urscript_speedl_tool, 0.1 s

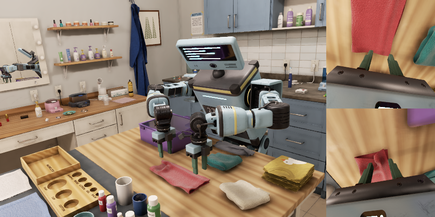R -27 552 1146, 1 100 1, 77 -1 64, 43. L 117 550 970, 0 100 0, 77 0 63, 43. Base. Camera 619, -2 27 96, 100 7 0

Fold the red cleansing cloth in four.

speedl(in_tool([-0.007, -0.028, -0.107, 0.00, 0.00, 0.00]), a=5) # right
rq_move(155) # right
speedl(in_tool([0.001, -0.026, -0.109, 0.00, 0.00, 0.00]), a=5) # left
rq_move(152) # left
set_base([0.000, 0.000, 0.00])
